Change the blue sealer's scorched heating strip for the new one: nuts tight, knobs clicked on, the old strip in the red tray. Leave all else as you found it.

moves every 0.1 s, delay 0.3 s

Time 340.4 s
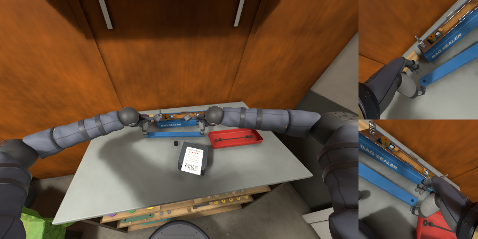C543 R527624361500600500499500600044t515518624i524576625m506576625r490540566l479539559e598558302 L453624361500600500501500400044t515483624i523424625m506424626r490460566l479461560e384573293 E500543

R500508500e499506500 L501508499
R500502499e500501500
L500499500
Rt500504500i500496500m500496500 Lt500495500i500504500m500505500
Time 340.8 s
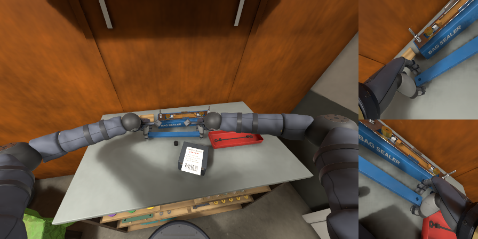C543 R527630361500600500499500600044t515518624i524576625m506576625r490540566l479539559e598561302 L453630361500600500501500400044t515483624i523424625m506424626r490460566l479461560e384575292 E500543

R500500500t500505500i500495500m500495500 Lt500494500
Rt500505500i500495500m500495500 Li500504500m500506500
Rt500504500i500495500m500495500 Lt500496500i500504500m500506500
Rt500504500i500495500m500495500 Lt500496500i500504500m500506500
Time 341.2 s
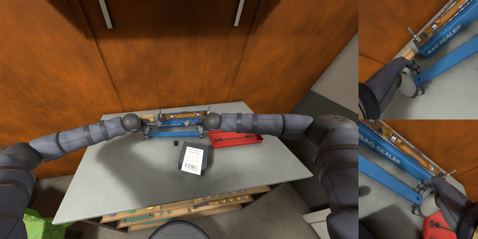C543 R527630361500600500499500600038t515521624i524573625m506573625r490540566l479539559e598560302 L453630361500600500501500400036t515479624i523427625m506428626r490460566l479461560e384575292 E500543

Rt500504500i500495500m500495500 L500500500t500496500i500504500m500506500
Rt500504500i499495500m500494500 Lt500501500i500504500m500500499
Rt500504499i499498499m500498499 Li500504500
Rt501512497i499496499m500496498r500501498l500500498 Li500504500
